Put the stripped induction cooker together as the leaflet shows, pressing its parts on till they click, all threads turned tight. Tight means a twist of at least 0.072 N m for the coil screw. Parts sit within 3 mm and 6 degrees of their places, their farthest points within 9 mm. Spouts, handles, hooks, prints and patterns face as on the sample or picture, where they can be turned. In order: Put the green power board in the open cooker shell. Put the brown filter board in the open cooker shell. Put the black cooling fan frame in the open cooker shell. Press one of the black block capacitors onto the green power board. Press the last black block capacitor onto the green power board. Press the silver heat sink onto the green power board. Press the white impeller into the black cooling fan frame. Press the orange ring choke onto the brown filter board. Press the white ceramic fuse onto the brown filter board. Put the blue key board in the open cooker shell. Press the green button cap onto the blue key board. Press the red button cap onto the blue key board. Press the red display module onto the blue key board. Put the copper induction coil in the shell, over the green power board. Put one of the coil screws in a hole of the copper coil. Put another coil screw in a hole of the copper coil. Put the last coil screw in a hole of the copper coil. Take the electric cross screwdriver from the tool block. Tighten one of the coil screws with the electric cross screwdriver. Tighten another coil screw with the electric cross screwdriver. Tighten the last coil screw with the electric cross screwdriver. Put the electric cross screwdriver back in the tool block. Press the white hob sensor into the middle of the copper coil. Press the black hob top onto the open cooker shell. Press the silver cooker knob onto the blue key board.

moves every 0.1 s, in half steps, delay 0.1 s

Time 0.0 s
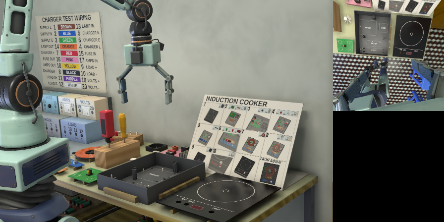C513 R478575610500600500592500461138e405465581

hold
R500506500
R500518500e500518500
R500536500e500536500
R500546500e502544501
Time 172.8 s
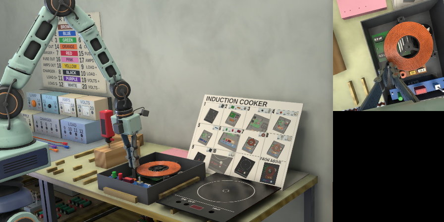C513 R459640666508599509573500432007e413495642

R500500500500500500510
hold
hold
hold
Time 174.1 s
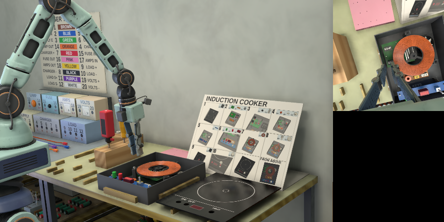C513 R463631683508599509573500432017e409494649

R522496607
R519498608
R515498607
R511498610
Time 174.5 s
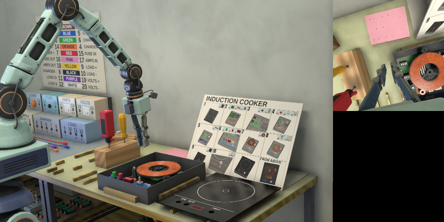C513 R467631704508599509573500432017e411498659

R505498609
R498498609
R492498608
R484498608
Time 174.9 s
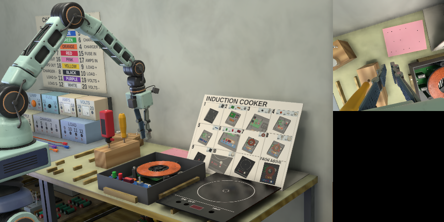C513 R468630728508599508573500432017e412506672

R478498607
R473498609
R471498603
R468498606
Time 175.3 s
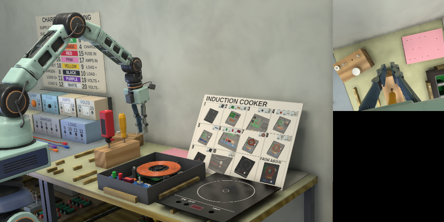C513 R463630751508599508573500432017e410515684

R467500603
R470506593
R475510580
R485514551
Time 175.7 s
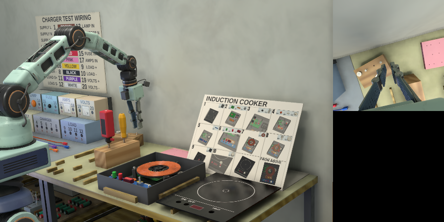C513 R456630772508599508573500432017e407527696

R490514529
R499510511
hold
hold
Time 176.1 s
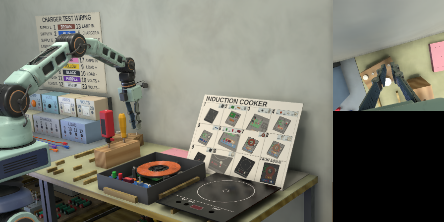C513 R454633778508599509573500432017e407534700

hold
hold
R500510500
R500522500
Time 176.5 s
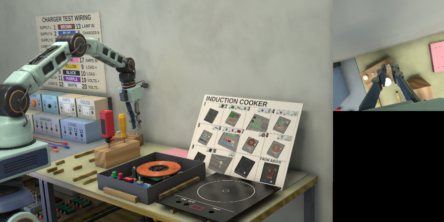C513 R455633778508599509573500432017e407534700

R500528500
R500524500
R500514500
hold
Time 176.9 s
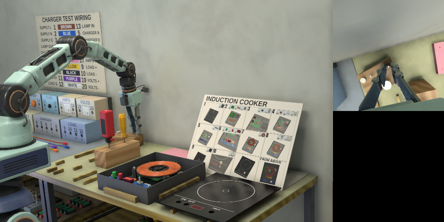C513 R454638778508599509573500432017e407536701

hold
R500500500500500500482
hold
hold
hold
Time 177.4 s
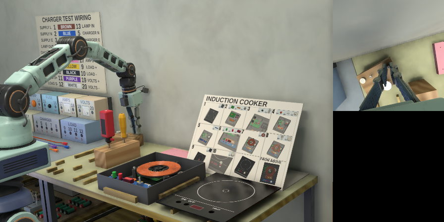C513 R454638778508599509573500432008e407536701

hold
hold
hold
hold
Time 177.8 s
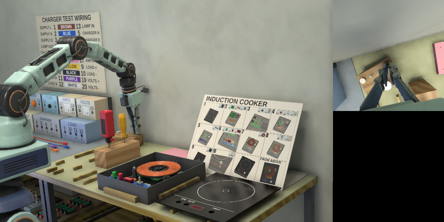C513 R454638778508599509573500432007e407536701

hold
hold
R500488500
R502476497
R506462478
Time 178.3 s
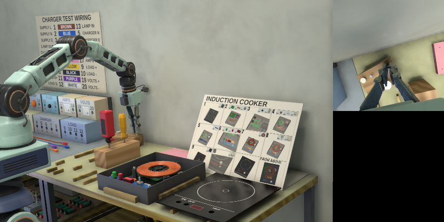C513 R455637778508599509573500432007e407536701

R511458456
R518466428
R523482407
R525496399
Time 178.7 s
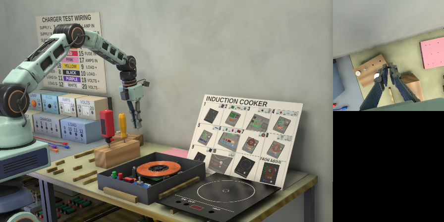C513 R457629766509599510573500432007e407524695

R526502397
R526504397
R525504399
R524504396
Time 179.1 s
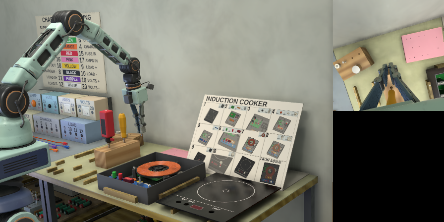C513 R463630744509599510573500432007e409512682

R525504399
R525504399
R527504396
R526504397
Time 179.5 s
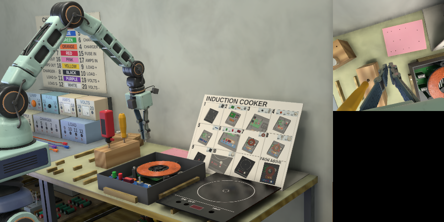C513 R468631721509599510573500432007e412505671

R525504399
R526504397
R526504397
R526504397
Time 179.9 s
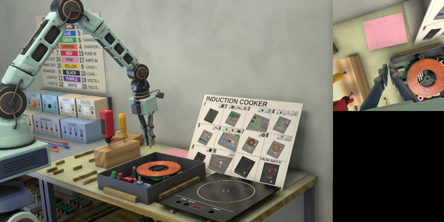C513 R474631698509599510573500432007e415501659

R527504400
R526504397
R526504397
R526504397
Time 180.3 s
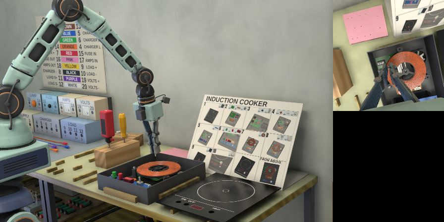C513 R480632673508599510573500432007e418499644

R525504399
R525506399
R524508401
R523510412
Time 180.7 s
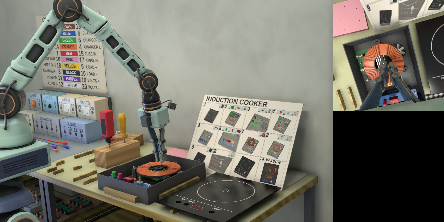C513 R486634651508599510573500432007e421500633

R520514424
R513516450498500499500
R506516473
R502510492
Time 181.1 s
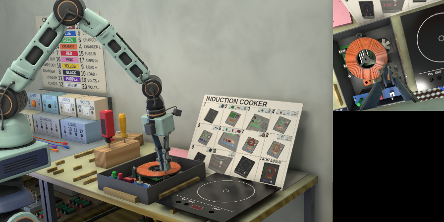C513 R488637640508599509573500432007e424501627

hold
R500500500
hold
hold
hold
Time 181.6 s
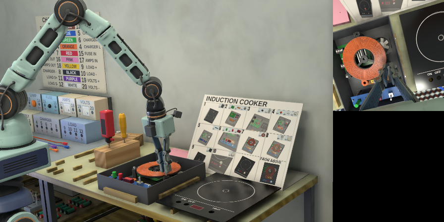C513 R489637639509599509573500432007e424502627

R500502500
R500504500
R500508500
R499510502
R499510502
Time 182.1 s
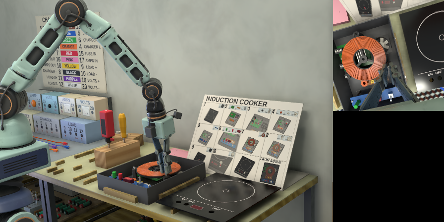C513 R489639639509599509573500432007e425503627

R500510500
hold
hold
R500500500
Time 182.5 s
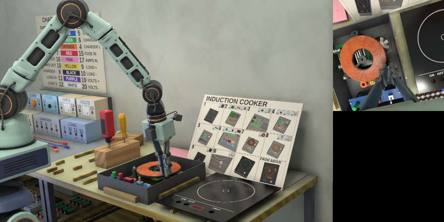C513 R489640639509599509573500432007e426504627

hold
R500500500502500501510
hold
R500500500500500500500
hold
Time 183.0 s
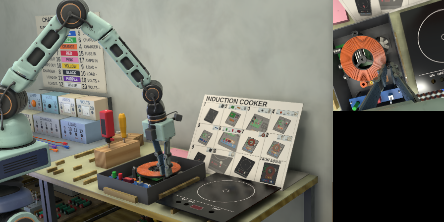C513 R489640639508599510573501432018e426504626

hold
hold
R499490502
R499478506
R496466528500496500500
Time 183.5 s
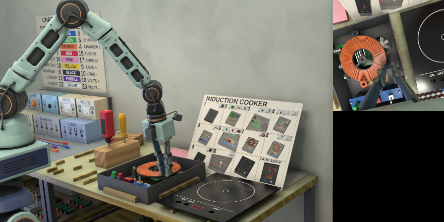C513 R489639639508599509573500432017e426503626

R493462553500492500500
R490470579499486502500
R486484598497478501500
R488494606498478499500
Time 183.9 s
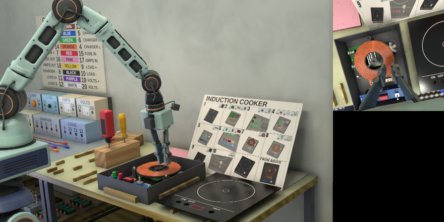C513 R487632650508599510577500436017e422500631

R487496608500478500500
R485498604499480502500
R485498607500480500500
R484498606500480500500
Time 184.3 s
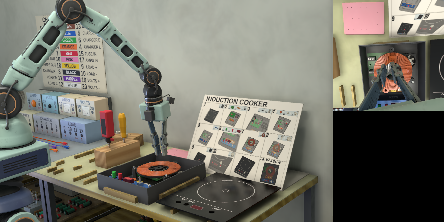C513 R484631673506599509587500450017e421501642

R483500603500480500500
R479500605500480500500
R477498602500480500500
R474496603502478501500
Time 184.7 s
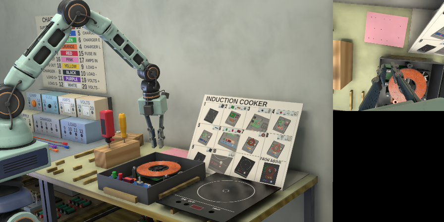C513 R480631699504599509594499466017e422505655

R471498603502478501500
R468500601500480500500
R463500601500480500500
R460498599503480499500
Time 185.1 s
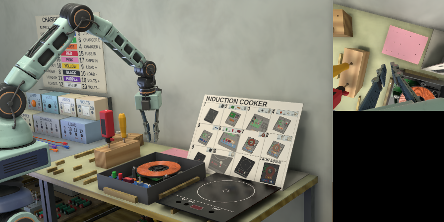C513 R473630721502600510598500481017e421510665

R458498598503478499500
R456498597500478500500
R455500596500480500500
R451498594503480499500
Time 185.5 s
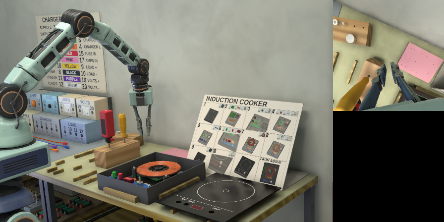C513 R465630740500599510600500495017e420514673

R449498590503480499500
R448498592502480501500
R448500592502480501500
R447500594503480499500
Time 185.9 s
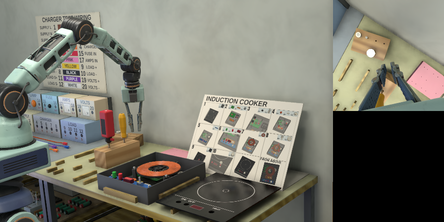C513 R454630760499599511599500510017e417521684

R450502589503480499500
R455504580503480499500
R463510569503484499500
R474514545502490501500
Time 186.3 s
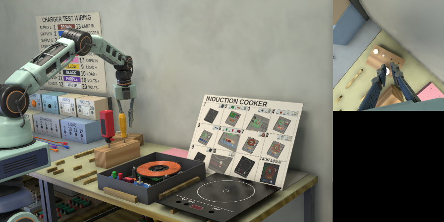C513 R443630781497599511596500527017e412534697

R486516524
hold
R499504502
hold
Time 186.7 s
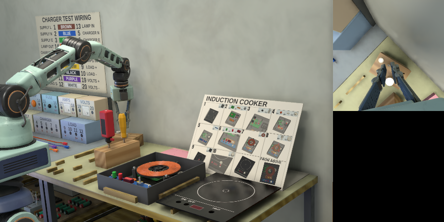C513 R440633786496599511595500530017e411538700

hold
hold
hold
R500510500
R500522500
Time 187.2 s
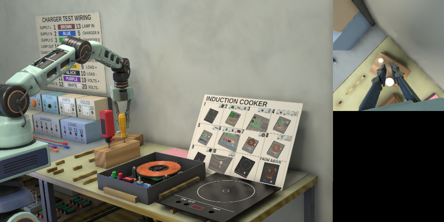C513 R440633786496599512596500530017e411538700

R500526500
R502522501
R500514500
hold
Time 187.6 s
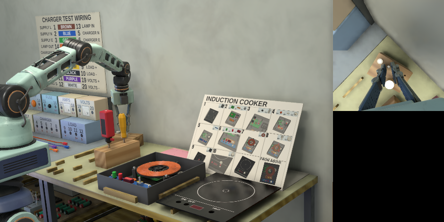C513 R440637786496599512596500530017e411540700

hold
R500500500501500498482
hold
hold
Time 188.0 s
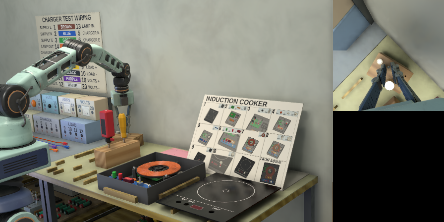C513 R440638786496599512596500530017e411540700

hold
hold
hold
hold
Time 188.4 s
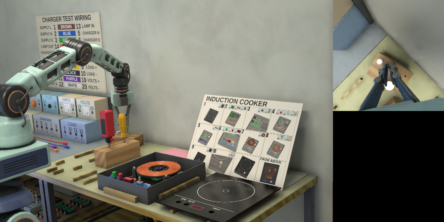C513 R440638786497599512596499530008e411540700

hold
R500488500
R502474497
R512460479499504502500
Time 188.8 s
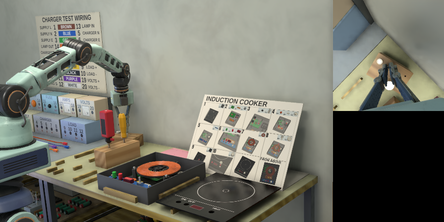C513 R440638786497599512596499530007e411539700

R525456457497508501500
R538466429497518501500
R548482412498528499500
R552494405499530502500
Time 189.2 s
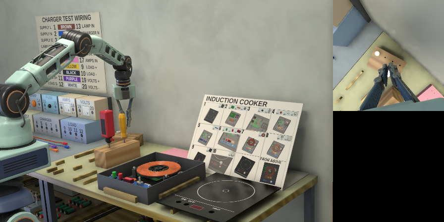C513 R446629775498599512598500520007e414526691

R552498401497528501500
R553500403497528501500
R553500403498528499500
R552502405500526500500
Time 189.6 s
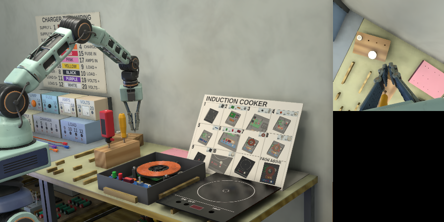C513 R456629756500599511600500501007e416517682

R550502404500526500500
R552500405497526501500
R554500402497528501500
R553502403500528500500
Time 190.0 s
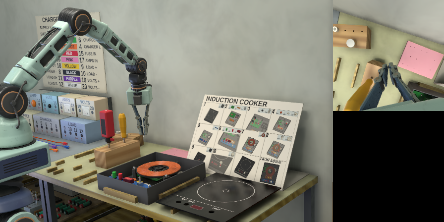C513 R467629735502599511598500481007e418511671

R551502402500526500500
R552500405498526499500
R552500405498526499500
R553502403500526500500
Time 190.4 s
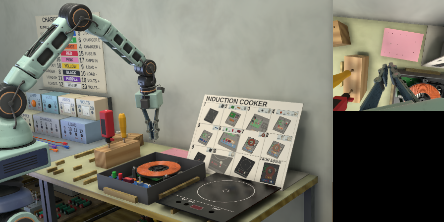C513 R480629711505599510591500459007e421506659

R553502403500528500500
R550504404501528498500
R549510406501530498500
R544520419501524498500
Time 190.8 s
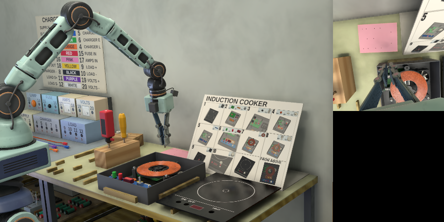C513 R489630693507599510582500443007e424506653

R536530437500516500500
R523532460500510500500
R510526483
R500516496
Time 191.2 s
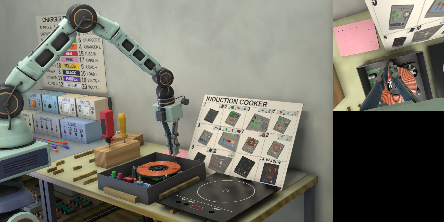C513 R497635679508599510573501432007e429509648

hold
hold
hold
R502502501
R502504501
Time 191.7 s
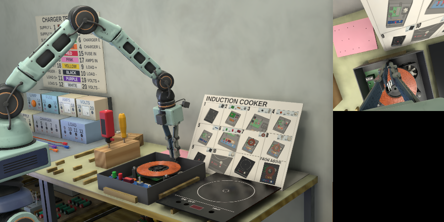C513 R497637678509599509573500432007e429510648

R500508500
R500510500
R500510500
R500510500
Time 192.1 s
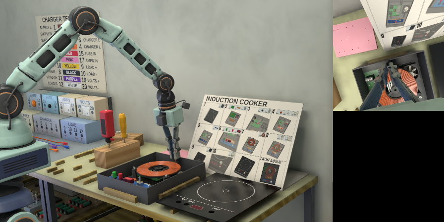C513 R497639678509599509573500432007e430511648

hold
hold
hold
R500500500500498500510
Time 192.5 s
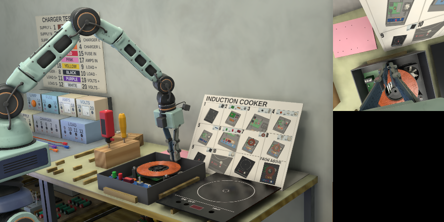C513 R497640678509599509573500432007e431511648

R500500500500498500509
R500500500500500500500
hold
hold
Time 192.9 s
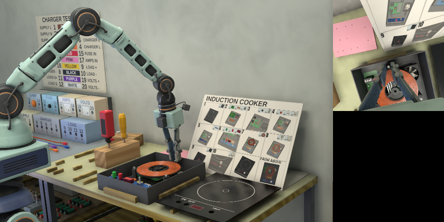C513 R497640678509599509574500432017e431511648

hold
R497490501
R494476503
R480460511499494502500
R463452520501484503540
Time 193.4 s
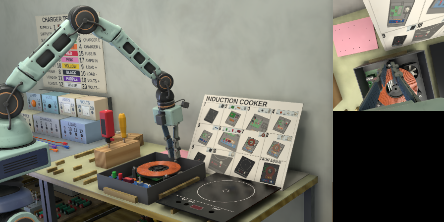C513 R495635679508599509575500433017e428508648

R450458527504460505540
R438466532507438508540
R428470537508428509536
R418470543511428509500
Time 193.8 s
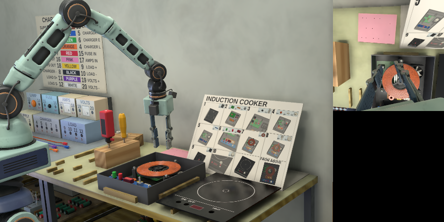C513 R482627686499599515595506468055e423502642

R412472546512430507500e489486466
R412472546515430506500e490488469
R413472545518430505500
R412472546522430506500
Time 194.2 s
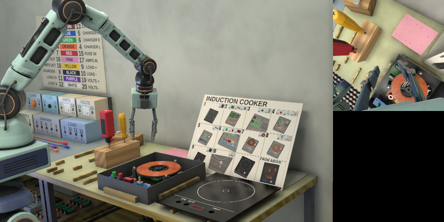C513 R465621695487597520598510515064e421500638

R419476541523432504500
R427480539526434503500
R437486533522444501500
R450492527518458501500
